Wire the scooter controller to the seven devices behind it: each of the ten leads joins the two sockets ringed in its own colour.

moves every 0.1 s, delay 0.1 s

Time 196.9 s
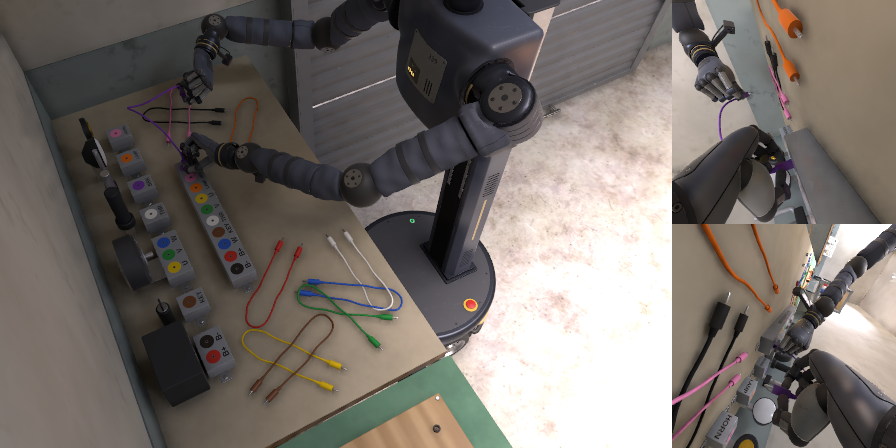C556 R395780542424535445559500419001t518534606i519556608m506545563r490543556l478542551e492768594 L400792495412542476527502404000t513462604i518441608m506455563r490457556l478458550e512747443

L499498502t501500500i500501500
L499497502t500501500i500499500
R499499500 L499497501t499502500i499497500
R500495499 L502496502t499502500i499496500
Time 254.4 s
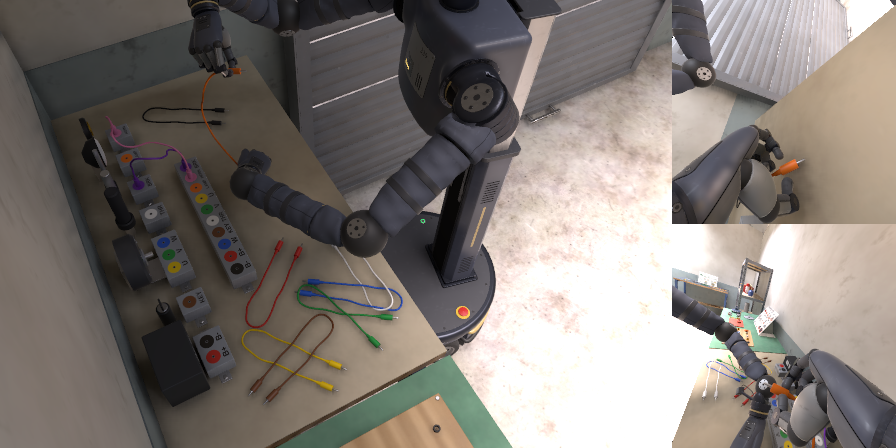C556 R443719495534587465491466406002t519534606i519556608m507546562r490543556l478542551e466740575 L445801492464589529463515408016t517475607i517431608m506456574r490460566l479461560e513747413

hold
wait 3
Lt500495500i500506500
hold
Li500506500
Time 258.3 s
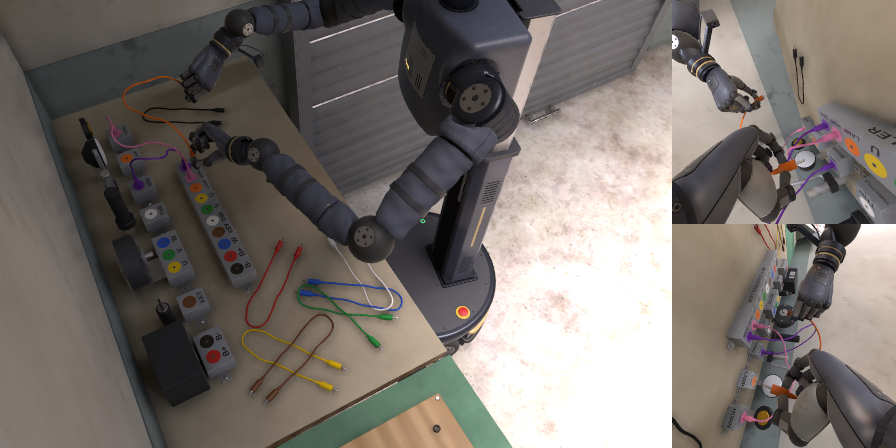C556 R402767531418556492505493400002t518534606i519556608m507546562r490543556l478542551e495759608 L411770480409537482520500402001t518466606i520444608m506455563r490458556l478459551e517749411

R492532508502500517500t501507497i501493496 L494521497
R495523506502500511500 L497514498
R497514504501500506500 L499508499
R499506501
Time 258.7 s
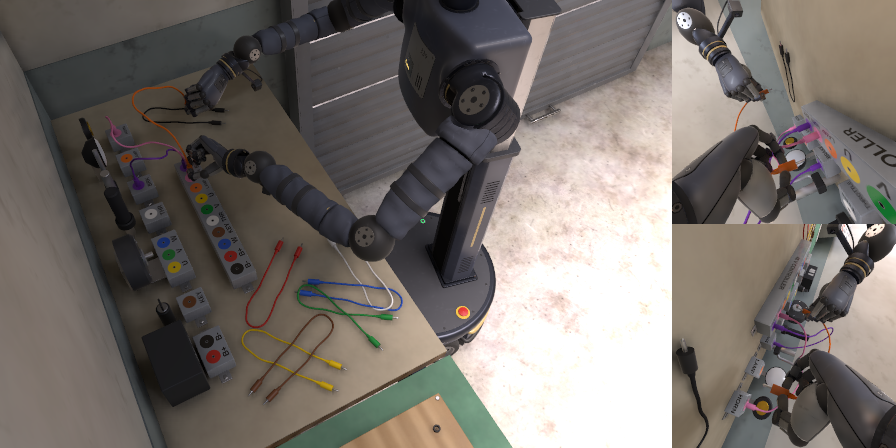C556 R398779534407536493507498400002t518534606i519556608m507546562r490543556l478542551e503763610 L408778479409536481521500402001t518466606i520444608m506455563r490458556l478459551e517754415

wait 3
L500500500
hold
R500499499
hold
hold
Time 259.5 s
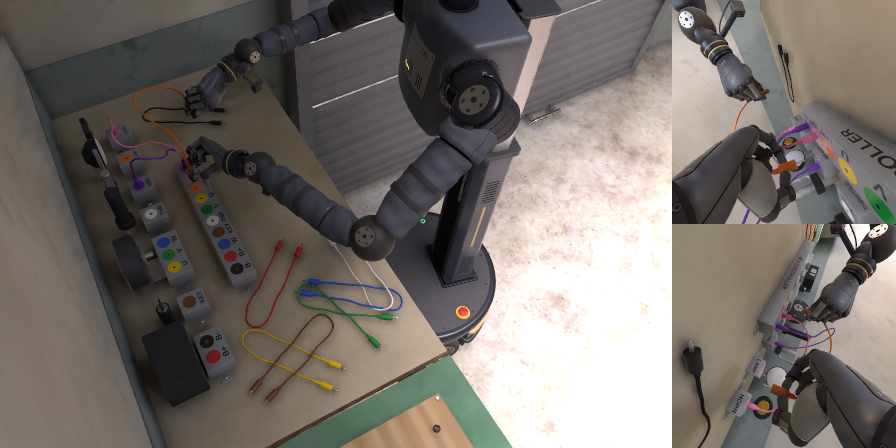C556 R398779534407536493507498400002t518534606i519556608m507546562r490543556l478542551e503764610 L408778479409536481521500402001t518466606i520444608m506455563r490458556l478459551e517754415

hold
L500505500501500500500
L500511499502500501500
L499513499503500501500
L499512500503500501500
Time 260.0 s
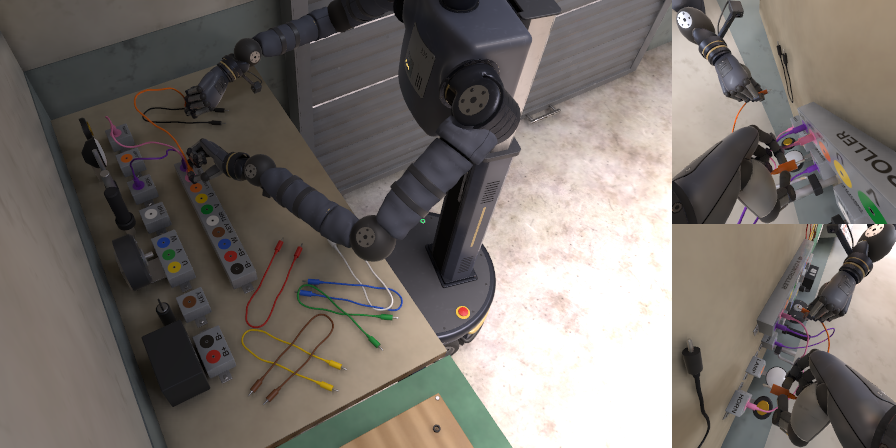C556 R398779534407536493507498400002t518534606i519556608m507546562r490543556l478542551e503764610 L408781479409536481521502402001t518466606i520444608m506455563r490458556l478459551e519757416

L500513500503500501500
L500512500503500501500
L500509500
L500505500
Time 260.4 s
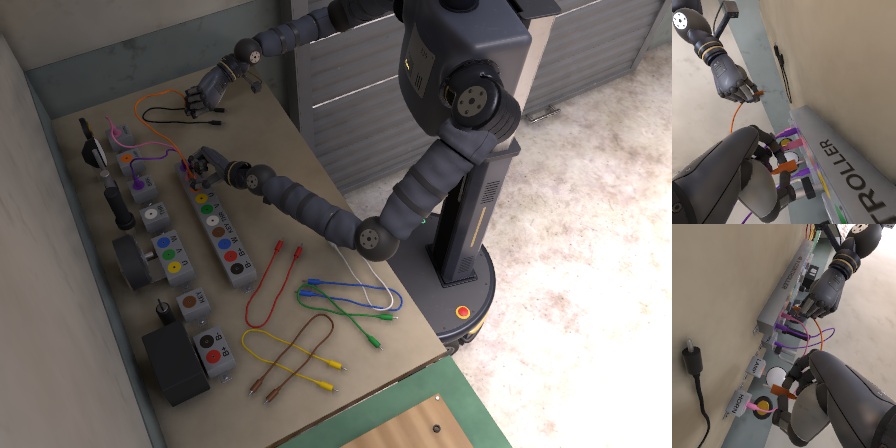C556 R398779534407536493507498400002t518534606i519556608m507546562r490543556l478542551e503764610 L408786479408536483521506402001t518466606i520444608m506455563r490458556l478459551e521760418

L500504500
L501504500
L501503500
L501503500t503493497r500499499
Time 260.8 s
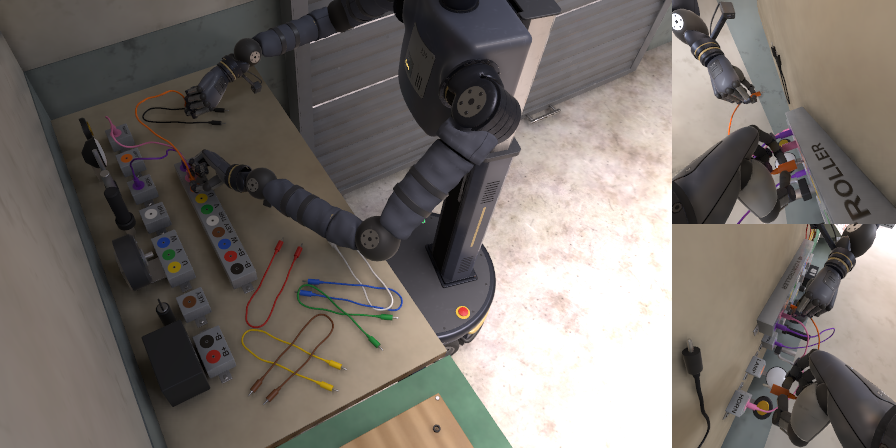C556 R398779534407536493507498400002t518534606i519556608m507546562r490543556l478542551e503764610 L408788479408535483521507402001t518466606i520444608m506455563r490458556l478459551e521761419

L501504500
L501504499
hold
hold
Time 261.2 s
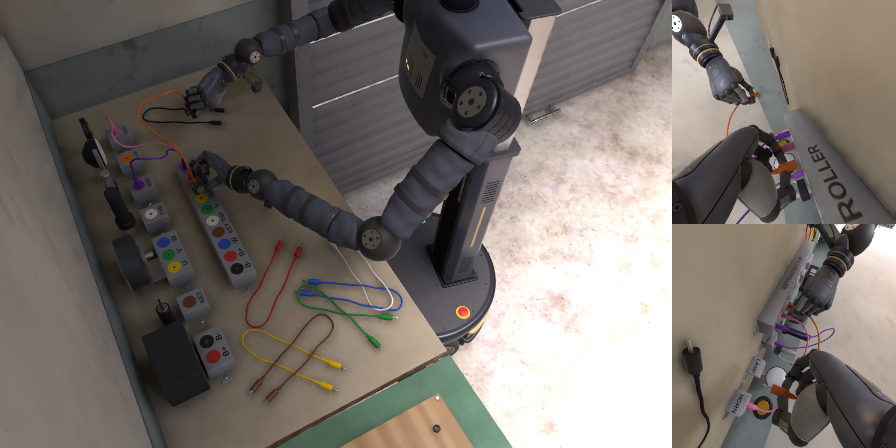C556 R398779534407536493507498400002t518534606i519556608m507546562r490543556l478542551e503764610 L408789479408535483521507402001t518466606i520444608m506455563r490457556l478459551e522762419

hold
L500503500t503485492i503517488m500500501r500500501l500500501
L500504500t504475484i505524480
L499506499t505471479i507527475
L499508497t505470478i507527475
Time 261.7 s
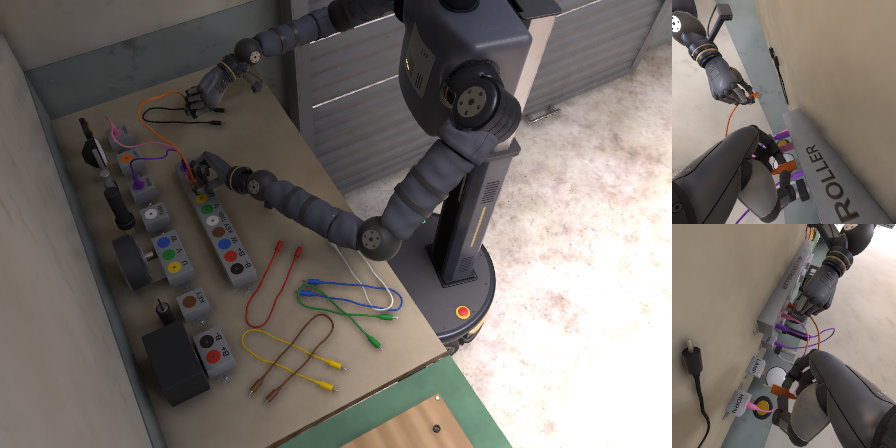C556 R398779534407536493507498400002t518534606i519556608m507546562r490543556l478542551e503764610 L408790479408535483521507402001t518466606i519445608m506455564r490457557l478458552e522762419

L501510497t506471479m500500499r499500499l500500499
L502512497t506472481
L501513497i508529475
L499513497
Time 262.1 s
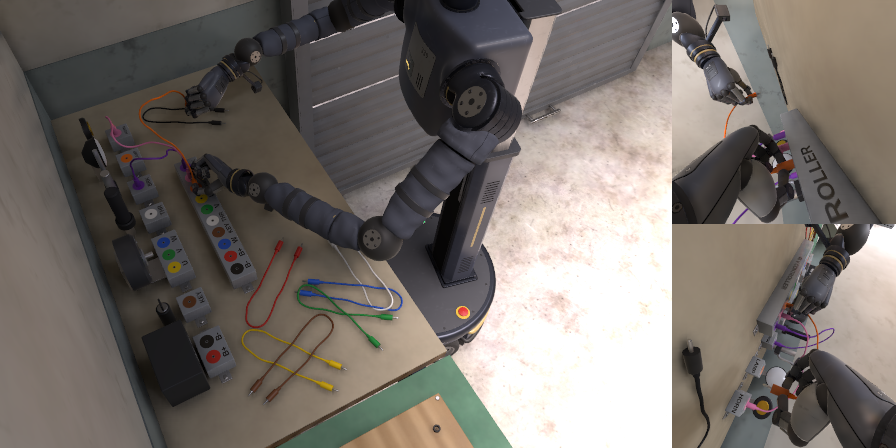C556 R399779534407536493507498400002t518534606i519556608m507546562r490543556l478542551e503764610 L408791479408535483521507402000t517463605i519443607m506455563r490457556l478458551e522763420

L499515496
L499517495499499498500t506473480i508529476r500499500
L499518495
L500517496
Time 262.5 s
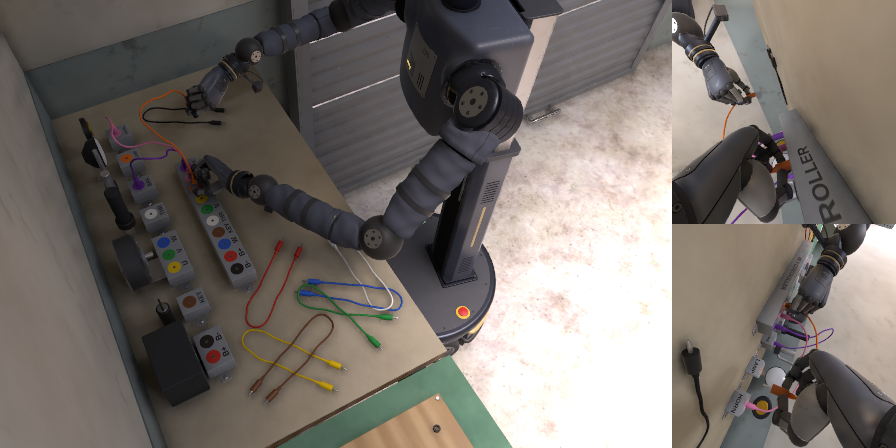C556 R399779534407535493507498400002t518534606i519556608m507546562r490543556l478542551e503764610 L408792478408535483521508402000t515462603i518442608m507455563r490457556l478458551e522763420

hold
Lt508475483i508531475
hold
Lt507478487i508531473
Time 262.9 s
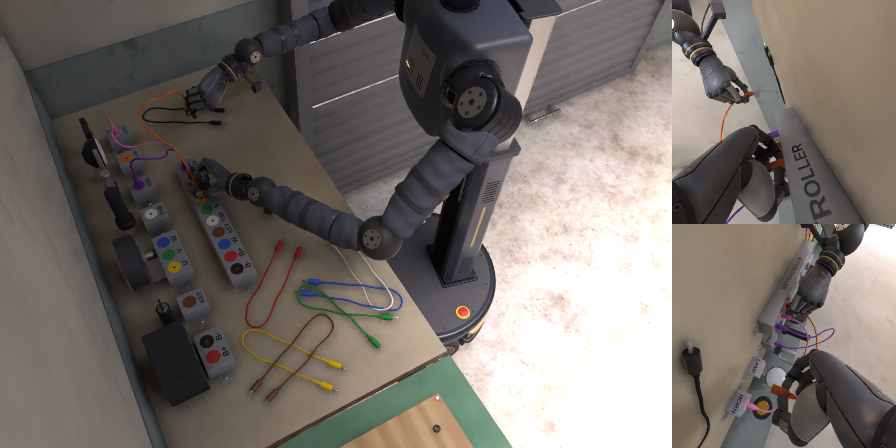C556 R399779534407536493507498400002t518534606i519556608m507546562r490543556l478542551e503764610 L407793477408535483521508403000t514459601i518442609m506455562r490457556l478458551e522763420

hold
L503511500
L504503503t507485492i506525480m500500502r500501501l501500501
L505496506t505498501i503510493m500502507r500501504l501501503
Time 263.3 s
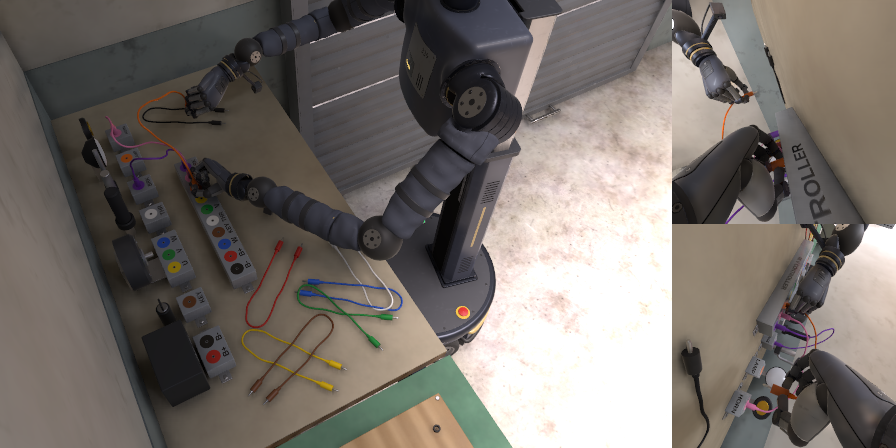C556 R399779534407536493507498400002t518534606i519556608m507546562r490543556l478542551e503764610 L407793477408535483521507403000t514459601i518442609m506455563r490457556l478458551e522763420

L505494507t503508505i500498498m500503508r501504507l501503506
L505495506t502508505i499495498m500501509r500502508l501502507
R502493500 L507495504t502507503i498495497m500499507r500501507
R500488499 L508495502t502504501i499497499r500500503
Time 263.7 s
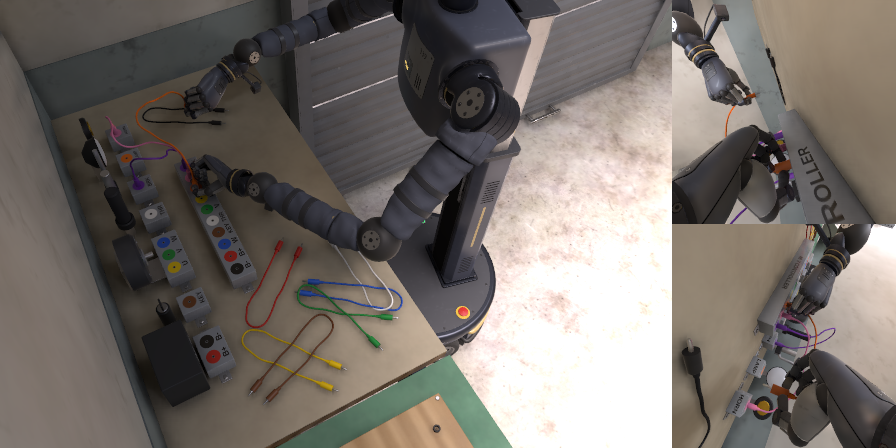C556 R398779534407536493507498400002t518534606i519556608m507546562r490543556l478542551e503764610 L408792479408536482521506403003t517467606i519440608m506457571r490460563l479461557e522763420

R497480498 L510492501t501501500m500500501r500500501l500500501
R495469496 L514488502t500499500i500501501
R491457493501501500500 L520481503
R486450488501502500500e477497480 L526474504
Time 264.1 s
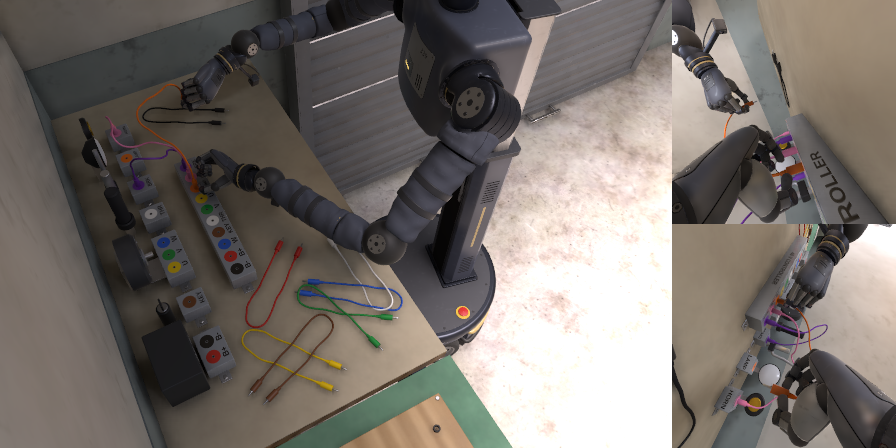C556 R397768533407536493507498400002t518534606i519556608m507546562r490543556l478542551e498762608 L414787480408536482521506402007t518469607i518437608m507457574r490460566l479461559e527764416

R477453481501503500500e469496469 L530465503499498503500
R469462474501504500500 L532458500498496506500
R461475469501504500500t502509496i502492496 L528455489497494508500
R457489465500504500500t502511495i502490495 L520456477496492509500
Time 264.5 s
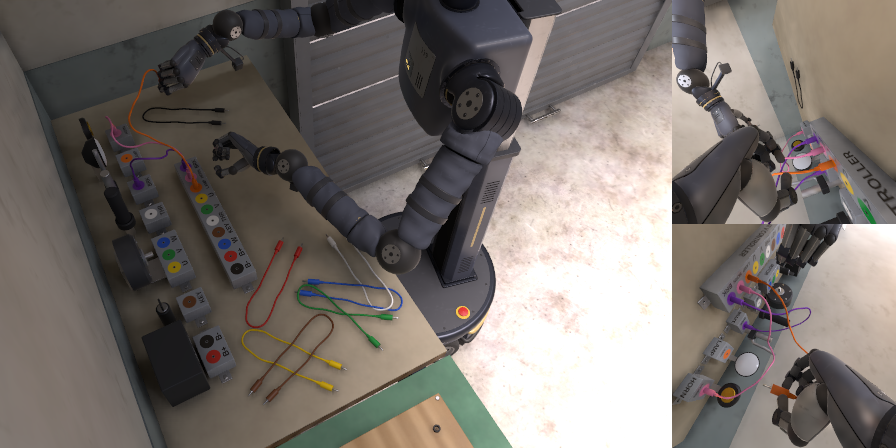C556 R387750525407536497503499400002t518534606i519556608m507546562r490543556l478542551e487760597 L426773481407532479524506403006t518469607i518438608m507457574r490460566l479461559e533766413

R456503464501503500500t502512494i502489494 L498467467495491511500
R458516465501503501500t502514492i502487492 L474479462494491512500
R464531471501503501500t502515491i503486491 L457491464494491512500
R472544478501503500500t502516491 L450498467493491512500
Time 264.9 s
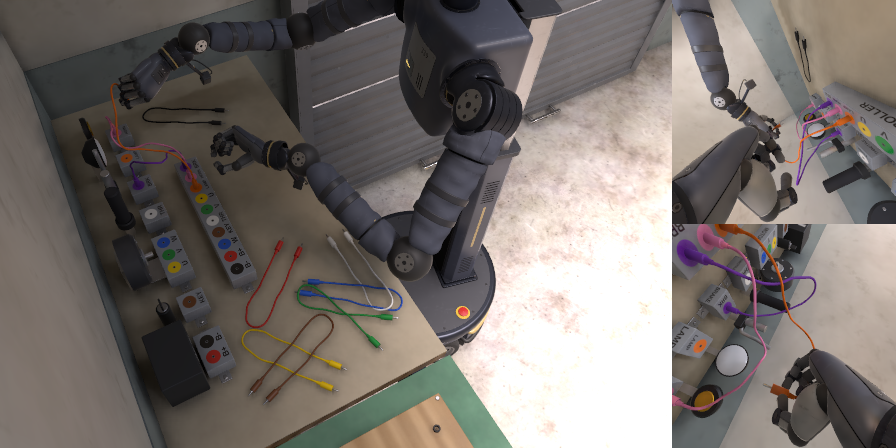C556 R366751508407536503497500400001t518535606i519556608m507546562r490543556l478542551e473753572 L423756465408512464537503407006t518469607i518438608m507457574r490460566l479461559e535766412

R483548488500502500500 L449501469493491511500
R492545495 L450501470493492510500t499503500i499497500
R497536499500501501500t501515492 L456501474494494508500
R499526499t500510495i502490494 L464501478496495506500
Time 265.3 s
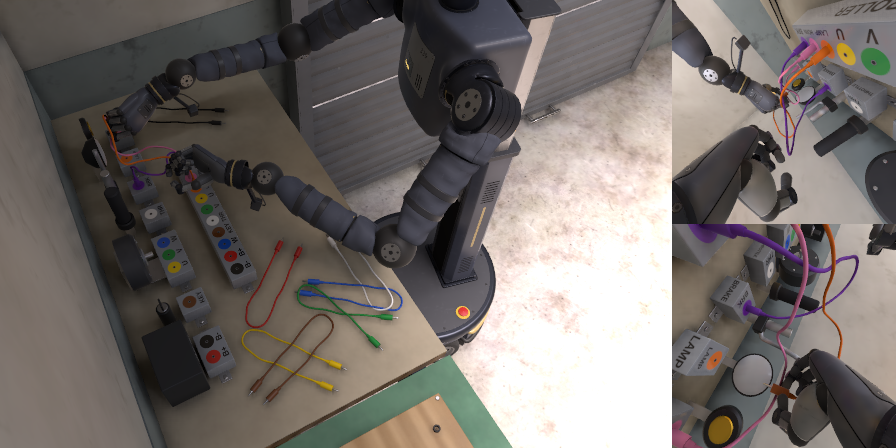C556 R359771503407536506494501400001t518535606i519556608m507546562r490543556l478542551e473753564 L401756450413493452548501412008t518470607i518436608m507457574r490460566l479461559e526768424

R500517500t500508497i501492496 L474501485497497504500
R500510500 L484501491
L493500496
R501501500t501508496i502492496
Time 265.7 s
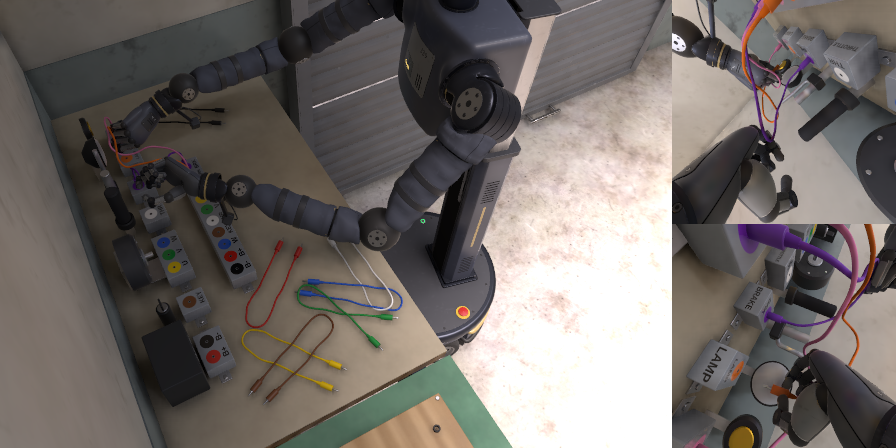C556 R359777503407535506494501400002t517534607i518556608m507546562r490543556l478542551e473753564 L391756444415488449551500414011t517472607i517435608m507457574r490460566l479461559e522767429

hold
hold
L500500500
hold
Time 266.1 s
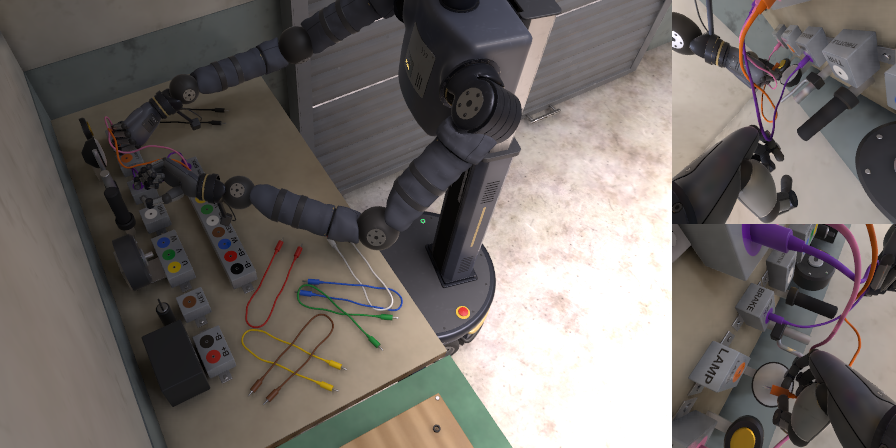C556 R359778503407535506494501400002t517534607i520556608m507546562r490543556l478542551e473753564 L391756444415488449551500414011t517472607i517435608m507457574r490460566l479461559e522767430

L500499499
R500500501 L500499499500499501500
hold
L500500500500500500500
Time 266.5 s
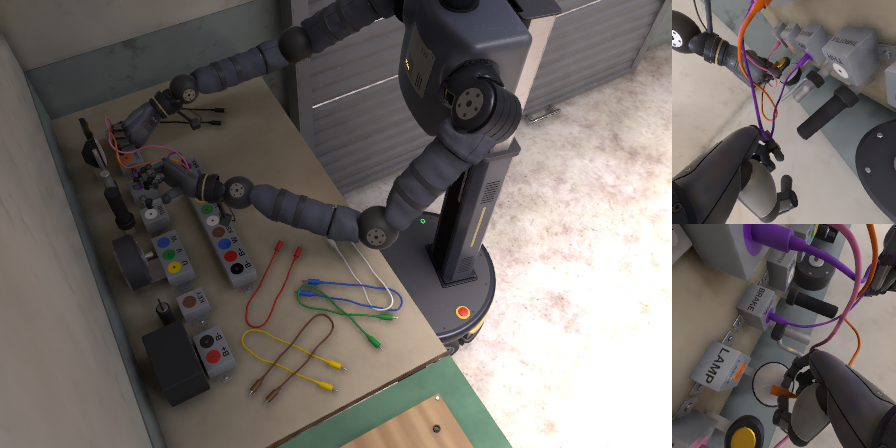C556 R359778503407535506494501400002t517534607i520556608m507546562r490543556l478542551e473753564 L391756444415487448552500415011t517472607i517435608m507457574r490460566l479461559e522768431

R500500500
hold
R501503499499500499500
R501508499497500499500
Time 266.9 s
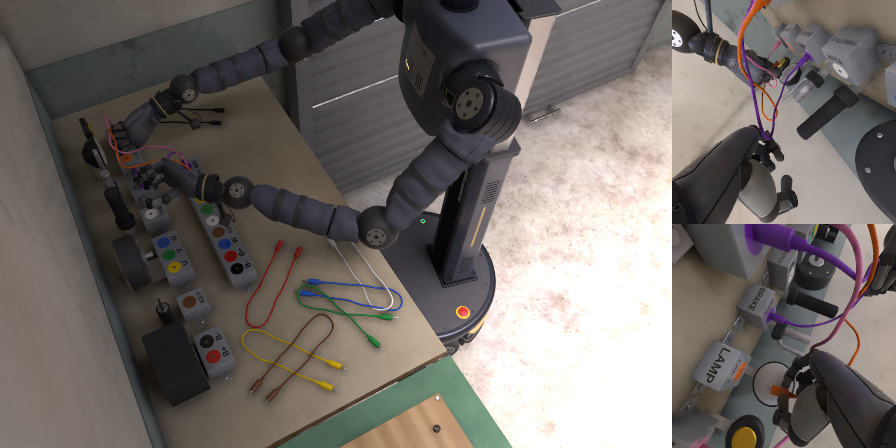C556 R359778503407536506494501400002t517534607i520556608m507546562r490543556l478542551e473753564 L391756444415487449552500414011t517472607i517435608m507457574r490460566l479461559e522767430

R502512500495499499500e501502500
R501513501495500500500e501502501
R502513499495500500500e500500502
R502512499495500499500
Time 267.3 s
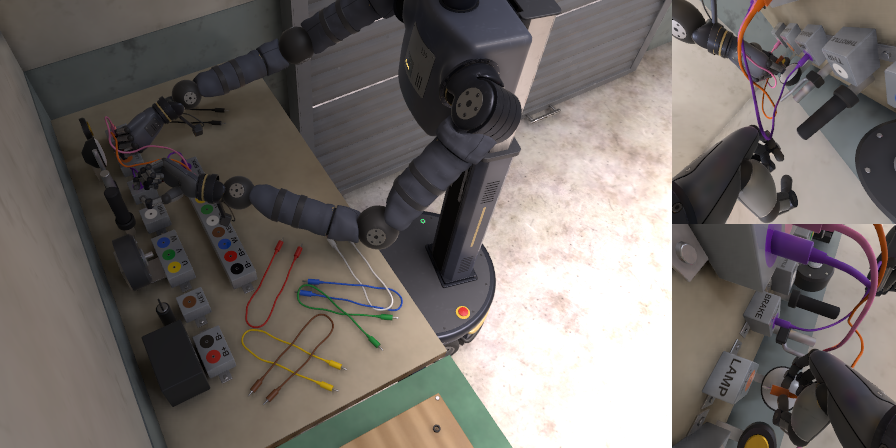C556 R360784503407537503494493400002t517534607i520556608m507546562r490543556l478542551e473754564 L391756444415487449552500414011t517472607i517435608m507457574r490460566l479461559e522768430

R501510501
R500507501499500500500
R500505500499500500500
R500504500
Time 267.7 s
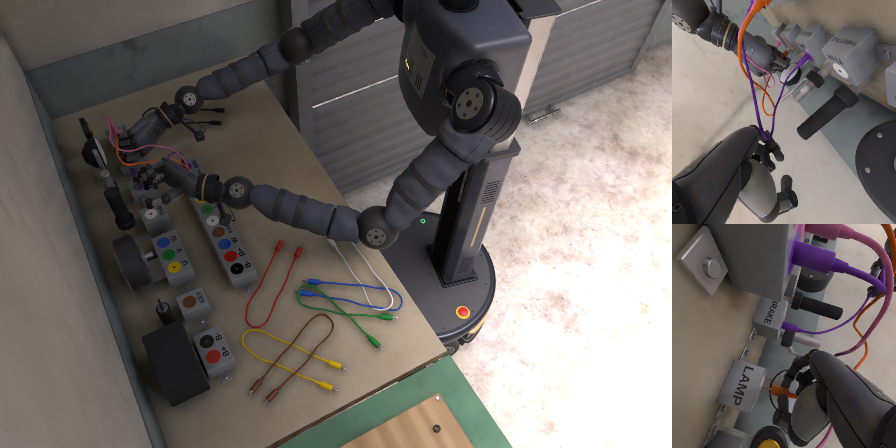C556 R360787503407537502494490401002t517534607i520556608m507546562r490543556l478542551e473754564 L391756444415487449552500414011t517472607i517435608m507457574r490460566l479461559e522767430

R501504500
R501504500
R500504500
R500505501t503510495i501490494
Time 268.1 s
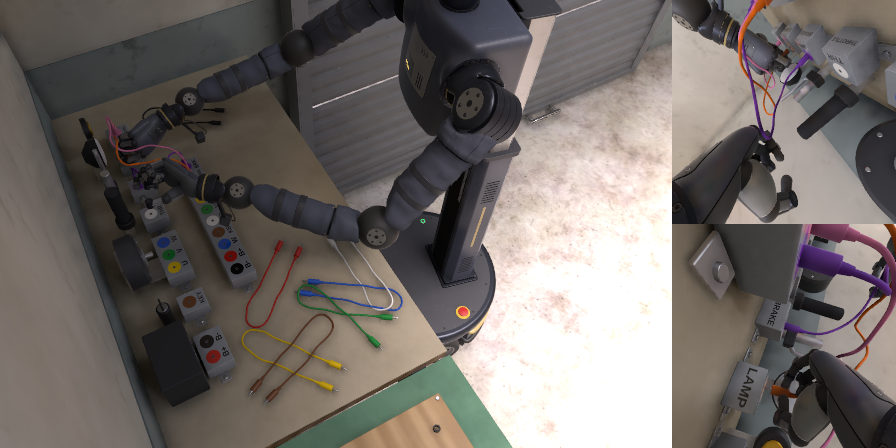C556 R360788503407537502494490401002t517534606i520556608m507546562r490543556l478542551e474755562 L391755444415487449552500414011t517472607i517435608m507457574r490460566l479461559e522767430

Rt503512494i501489493
Rt503513493i501487492
Rt503515492i502486492
Rt503516491i502485490
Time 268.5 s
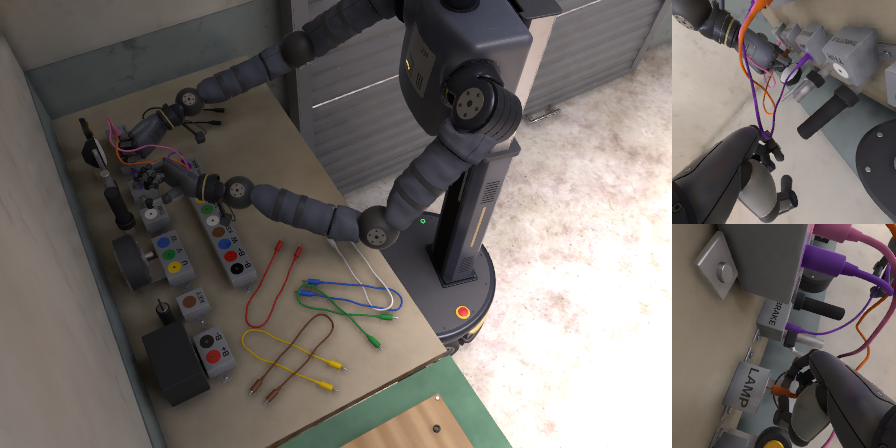C556 R360789503407538502494490401001t517535606i520556608m507546562r490543556l478542551e474755561 L391755444415487449552500414011t517472607i517435608m507457574r490460566l479461559e522767430

R500503500t503517491i502484490
hold
L500500500
hold
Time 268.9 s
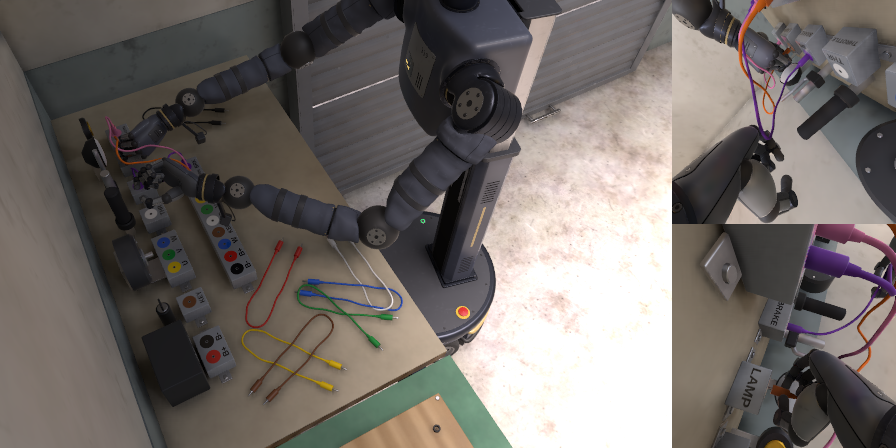C556 R360789503407538502494490401001t517535606i519556608m507546562r490543556l478542551e474755561 L391755444415487449552500414011t517472607i517435608m507457574r490460566l479461559e522768430

R500502500t505524484i505478483m500499501r500500501
R500504500t506530477i507473476
R500506500t506531476
R500508501i507472475r500500499
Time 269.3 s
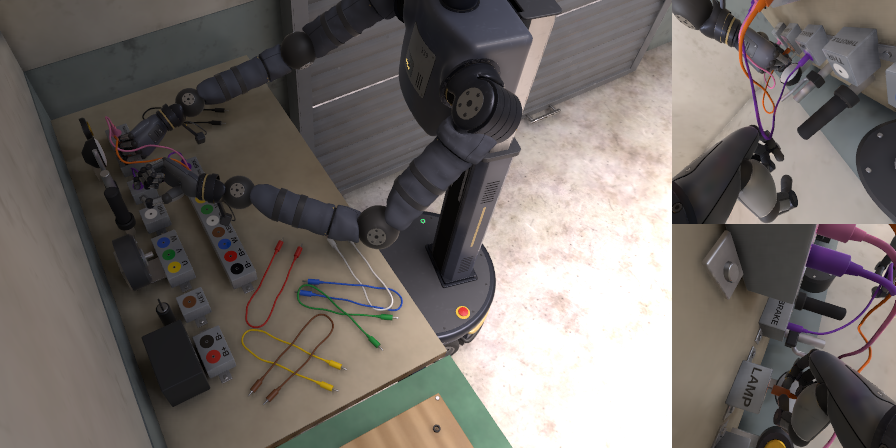C556 R360789503407537502494490401000t516535606i519556608m507545563r490543556l478542551e474755561 L391755444415487449552500414011t517472607i517435608m507457574r490460566l479461559e522768430

R500510502
R501513502
R501515502
R500516502
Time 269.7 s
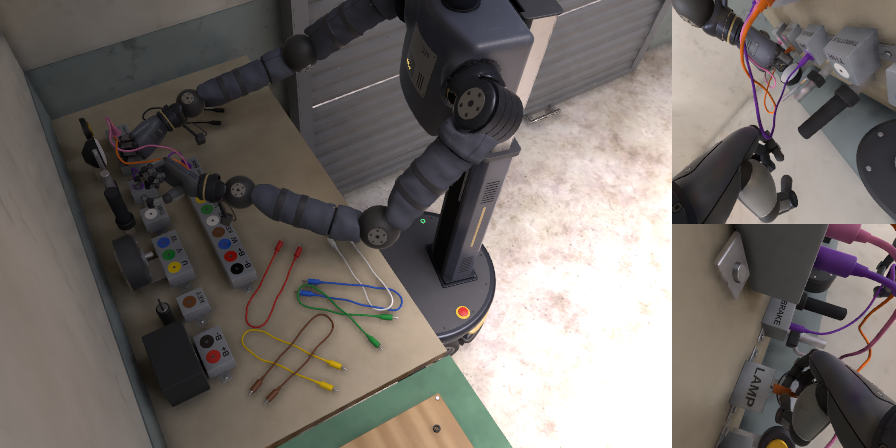C556 R360791504407537502494489401000t515537605i518557608m507545563r490543556l478542551e475756558 L392755444415487449552500414011t517472607i517435608m507457574r490460566l479461559e522768430

R500517503
R499517504
R499517504
R500517504
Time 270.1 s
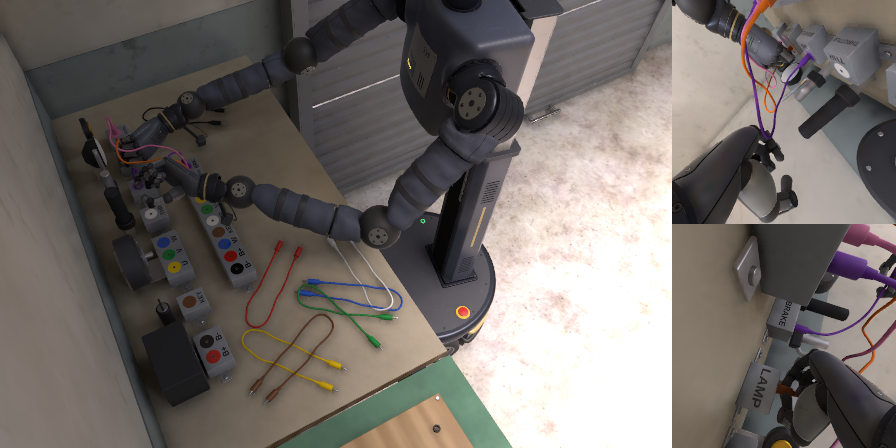C556 R360792504407536501494489401000t513538604i518558607m507545563r490543556l478542551e475756555 L392755444415487449552500414011t517472607i517435608m507457574r490460566l479461559e522768430

R500517503t509527479m500500499
hold
hold
hold
R500506500t505515491i503482490
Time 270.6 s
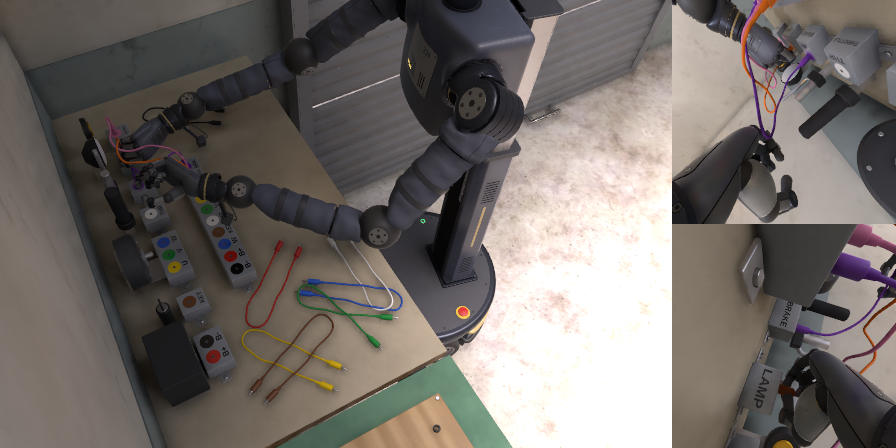C556 R360793504407537501494489401000t512539604i518559607m507545562r490543556l478542551e475756555 L392755444415487449552500414011t517472607i517435608m507457574r490460566l479461559e522768430

R501499498t501500500i500499500
R501497498t500499500i500501500
Rt499498500i499503500 L501500501
R502496499t499497500i499503500 L511499505
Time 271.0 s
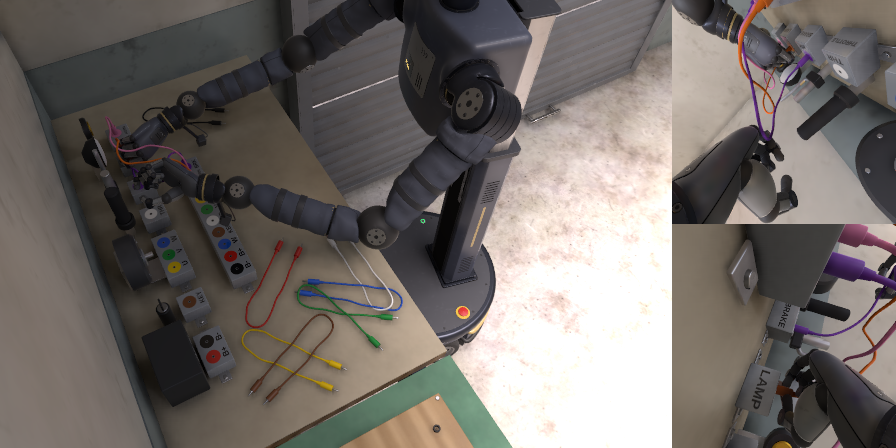C556 R360792504408538502494490401001t512536605i519560608m507545562r490543556l478542551e475756559 L391756444415487449552500414011t517472607i517435608m507457574r490460566l479461559e522768430

R505495498e498497514 L520499510500500499500
R508493499t500499499e498497521 L527498514502499496500
R511492499e502502519 L532498517505499492500
R515489498t502499501m500499504r500499502l500499501 L530499516508498487500
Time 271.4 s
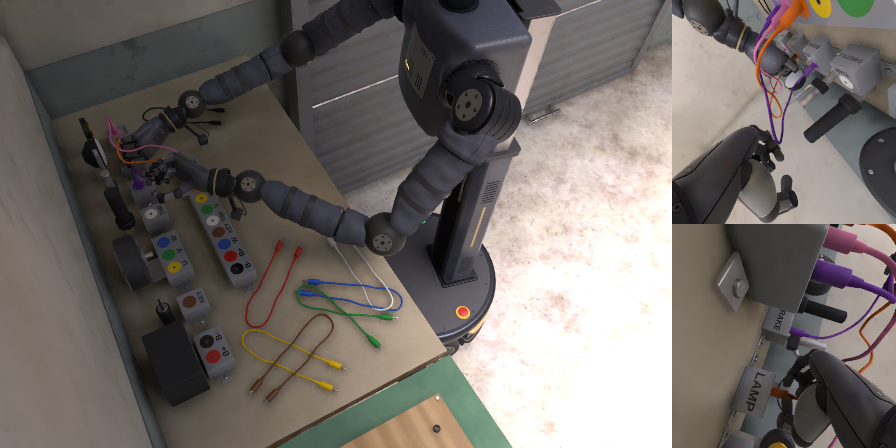C556 R362790503407538502494490401005t512534604i518562608m507545562r490543556l478542551e475756566 L400755449415492448552500415011t517472607i517435608m507457574r490460566l479461559e528769423

R518485498t504498502m500498507r500498506l500498505 L523498512511498484500
R520479500500500500500t504498502m500498507r500499504l500499504 L519498509513497481500
R527470501t503499501m499500506r500497504l500499503 L518498510514497479500
R534462505501500499500t502500501m499501505r500498504l500500502 L520498512514497478500
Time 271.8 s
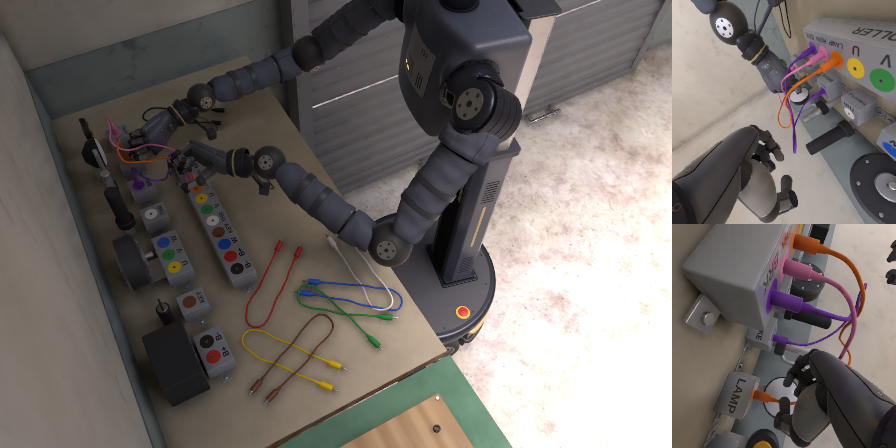C556 R371782502407538501494490401005t516532606i518562608m507542569r490542561l478540555e485767568 L411756454419523446556501417011t517472607i517435608m507457574r490460566l479461559e525764417

R540460513501502494500 L522498512515496477500
R542462519502503489500l501500502e516512508 L524498513516495477500
R541468524503504485500m500500502r500500502e507504509 L527497514516495478500
R538474525504504482500t501496500i500503500m500500501l500500502e499498510 L530496516516494480500
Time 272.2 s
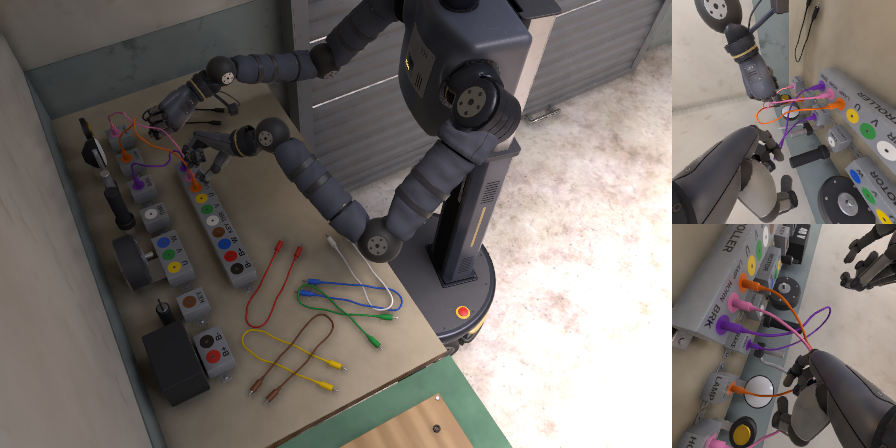C556 R389765509413548505490493401006t517532607i518563608m506543573r490539564l479540557e492772572 L422756460437560452561500420011t517472607i517435608m507457574r490460566l479461559e520760419

R532479521503503485500t500496500i499504500r500501501 L536492519514493483500
R524484516502503489500i500502500l500500501 L539490520511493486500
R517490511501502493500t500499500l501499501 L531490516507494492500
R510494505501500496500 L518492510
